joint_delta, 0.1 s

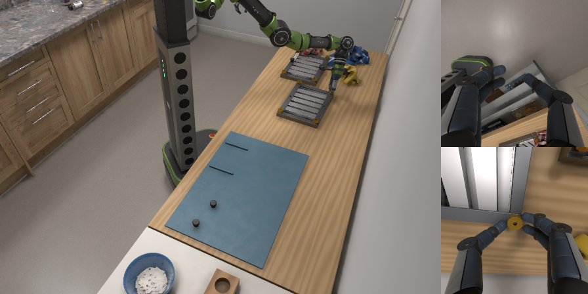R joints 19 38 47 -36 -99 -69, 603 -461 906, 1 1 -100, 65 76 2, 25, tips 0 -22 145, 12 20 146, -12 21 146. L joints 34 15 97 23 -79 146, 541 475 998, 0 0 -100, 100 -4 0, 30, tips 0 24 145, 12 -23 146, -12 -23 147. Torso joints 737. Base. Camera -544 -1564 1904, 30 66 -69, 91 -41 0

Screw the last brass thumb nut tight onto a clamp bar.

R496395676479697140502t500499500i500502500m500501500 L500500499500501500501t500499500i500500500m500500500 B500500500
